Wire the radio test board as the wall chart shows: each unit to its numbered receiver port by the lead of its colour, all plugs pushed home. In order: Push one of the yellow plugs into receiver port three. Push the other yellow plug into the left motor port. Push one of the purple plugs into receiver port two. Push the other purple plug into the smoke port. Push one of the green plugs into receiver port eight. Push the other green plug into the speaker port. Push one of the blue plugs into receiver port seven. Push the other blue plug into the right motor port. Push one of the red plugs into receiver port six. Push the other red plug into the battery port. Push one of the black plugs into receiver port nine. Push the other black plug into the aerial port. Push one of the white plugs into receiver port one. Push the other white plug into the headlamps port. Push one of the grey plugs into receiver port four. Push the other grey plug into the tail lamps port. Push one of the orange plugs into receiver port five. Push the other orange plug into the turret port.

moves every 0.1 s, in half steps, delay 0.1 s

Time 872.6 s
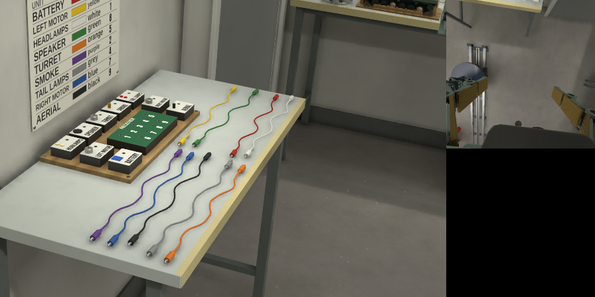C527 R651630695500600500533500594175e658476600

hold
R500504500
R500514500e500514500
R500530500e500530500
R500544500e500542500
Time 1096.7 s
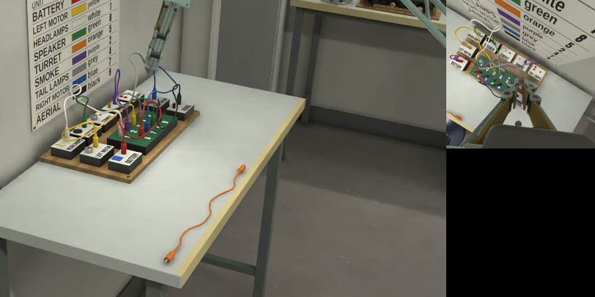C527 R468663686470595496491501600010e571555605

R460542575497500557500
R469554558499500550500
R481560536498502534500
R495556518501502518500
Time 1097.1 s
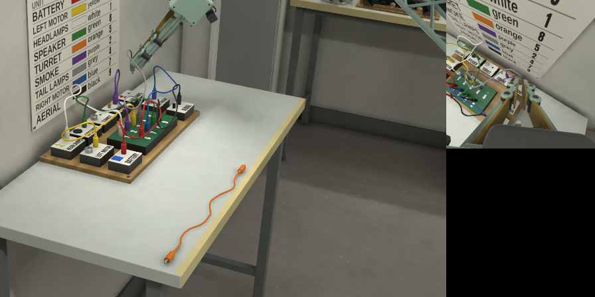C527 R459671702438578493489501599010e578566619

R500538503
R500526497
hold
R500506500
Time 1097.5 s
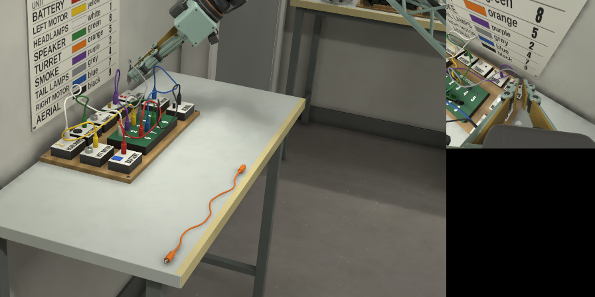C527 R458680704431572493490500599010e579570622

hold
hold
hold
R500508500
R500516500
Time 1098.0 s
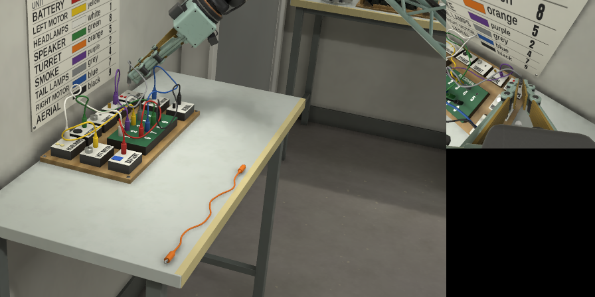C527 R458680704432573493490500599010e579570622

R499520501
R500518500
R500516500
R500514500
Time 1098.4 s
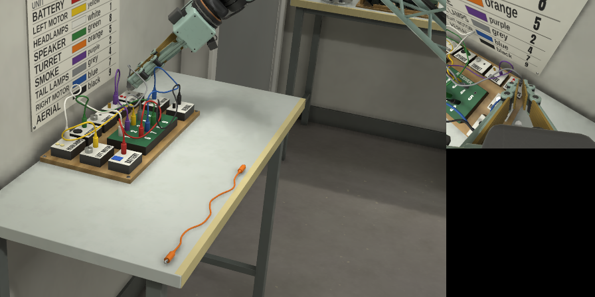C527 R458684704432573493490500599010e578573623

R500514500
R500514500
R500518500
R500522500
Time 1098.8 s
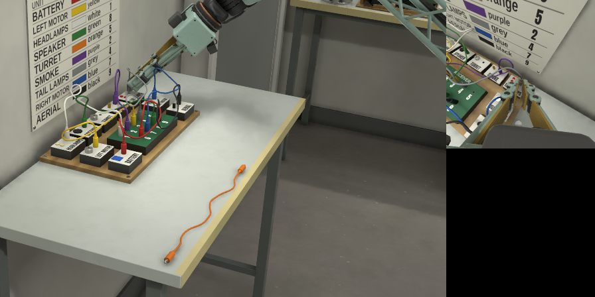C527 R458686704431572493490500599010e578574623

R500524500
R500524500
R500522500
R501514499
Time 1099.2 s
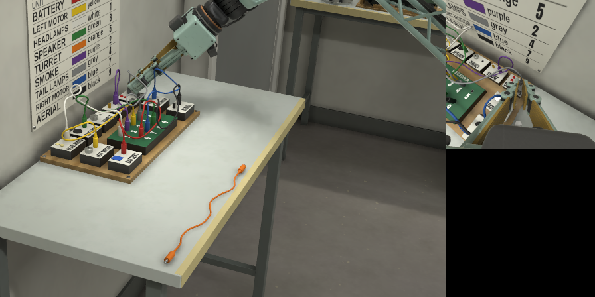C527 R458688704431572493490500599010e578575624

R500506500
R500500500
R500498500
hold
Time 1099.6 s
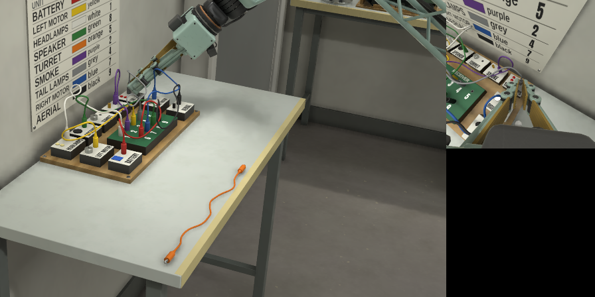C527 R458688704432573493490500599010e578575624

hold
R500498500499500499510
R500498500499500499508
hold
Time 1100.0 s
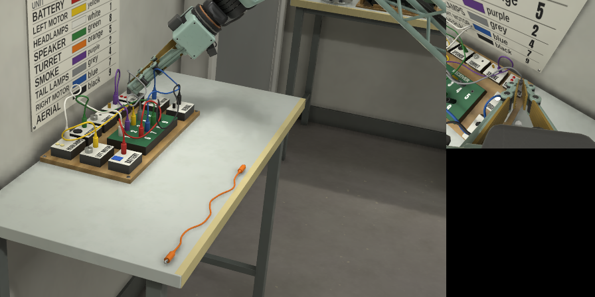C527 R458688704432573493490500599010e578575624

hold
hold
hold
R508490500
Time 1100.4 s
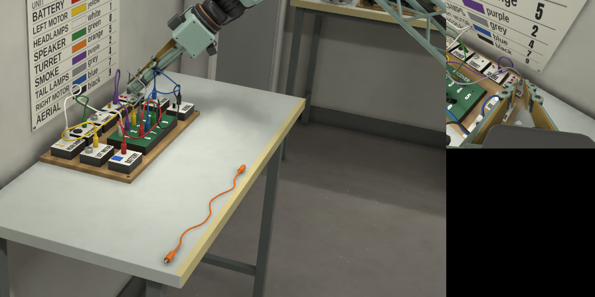C527 R458688704432573493490500599018e578575624

R520472501
R537446505
R551426505500500497500
R560416489501502486500
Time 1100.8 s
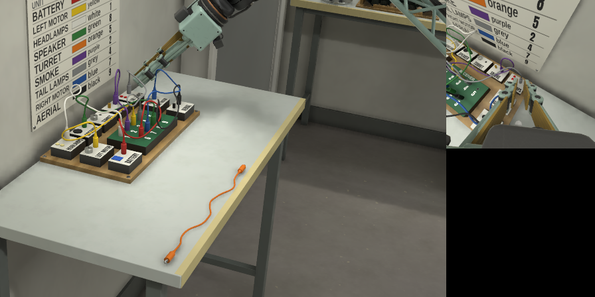C527 R465678705432573494491500600018e583566622

R557418456501504469500
R546434423502512458504
R534458401499522455500
R524476389499530457500
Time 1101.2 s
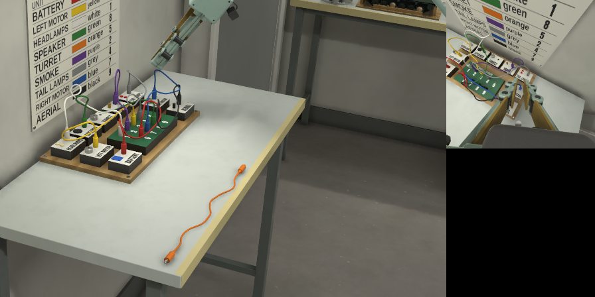C527 R475664691449586500500500600022e584542606

R515486389496534460500
R511490390495536462500
R511496396492536464500
R508498393490538466500
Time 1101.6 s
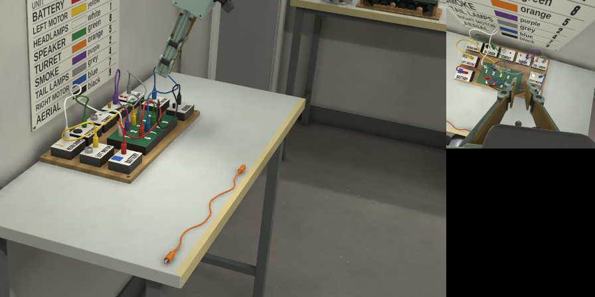C527 R478662668471595507526501596022e579529588

R511500387488542465500
R510500380485546465500
R513502377483548467500
R514502376479548468500
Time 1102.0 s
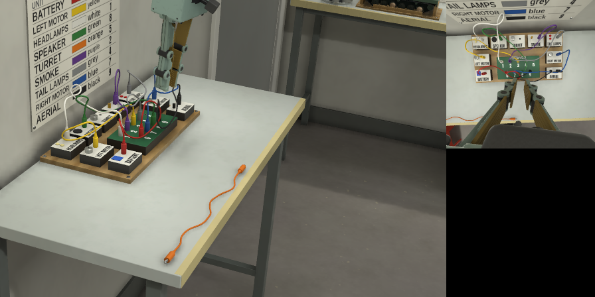C527 R481662644493600504557500582022e571526575

R514502376476548471500
R516504378472550472500
R516506375469552474500
R519508378467552479500
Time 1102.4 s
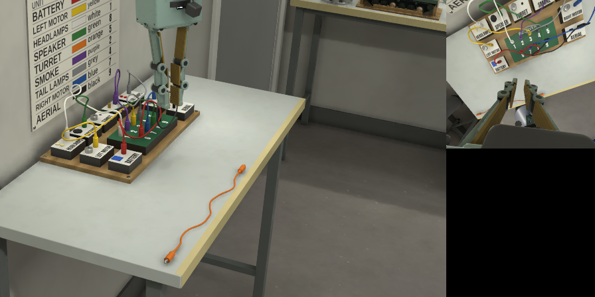C527 R485662618509599488583500556022e566528569

R520510376465552483500
R520512376464552487500
R523516377464550490500
R524520378464550493500
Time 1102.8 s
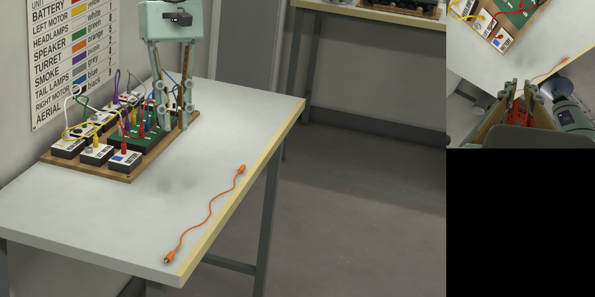C527 R488664595510594467596500527022e566526567

R524522378463552498500
R527526378465552500500
R527530375467552503500
R526538379474548504500
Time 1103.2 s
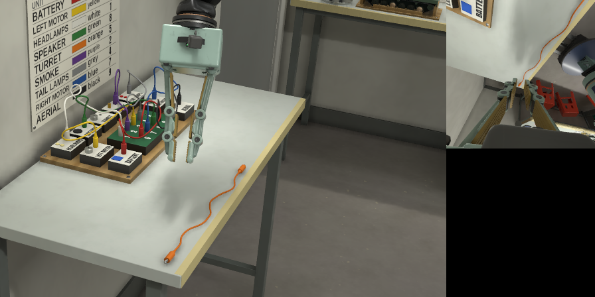C527 R494671566492583444599500485022e572519565

R525544396480540505500
R518550419487530504500
R509552451493516501500
R504548475
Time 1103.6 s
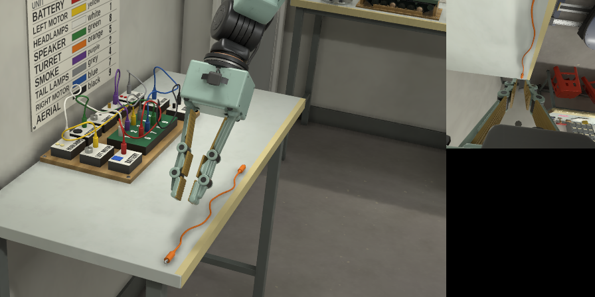C527 R499680548477577441593500464022e573517562

R502536493
R501518499
R500506500
hold
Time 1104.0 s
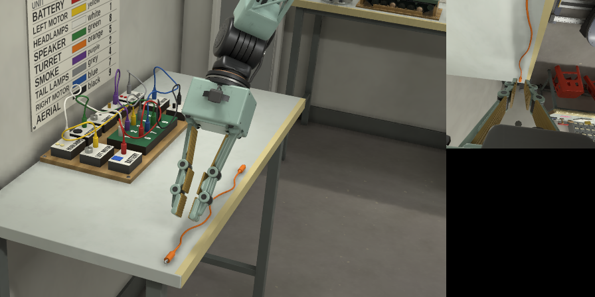C527 R499685547477576440593500464022e570520564

hold
hold
R496504490490500504500
R492506480481500509500
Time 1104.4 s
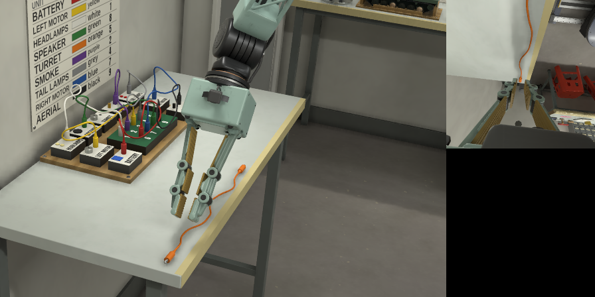C527 R498685546476575438593500464022e570521565

R487516471470500511500
R486520461464500514500
R483532461460500515500
R485534462458500516500
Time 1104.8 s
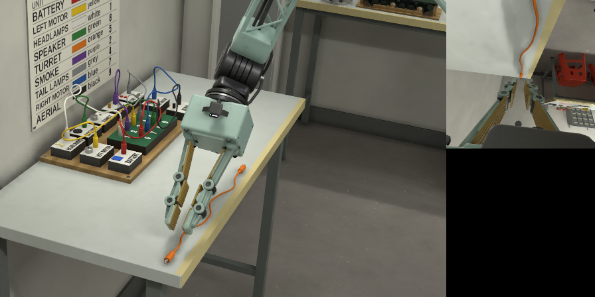C527 R496690539471557423593499465022e562535574

R487538474462500515500
R494538481471500513500
R496532490481502509500
R499524496490502504477
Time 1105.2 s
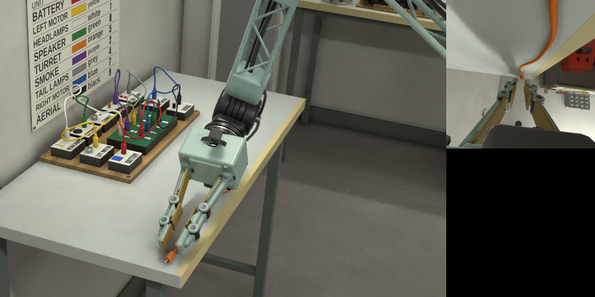C527 R494697535468540414594500465022e554550583

R501512499
hold
hold
hold
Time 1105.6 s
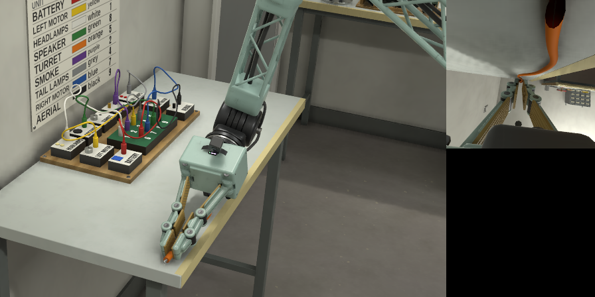C527 R494698535467537413593500464010e552556586

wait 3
R500482500
R500456503
R499428520
R494414541504496499500
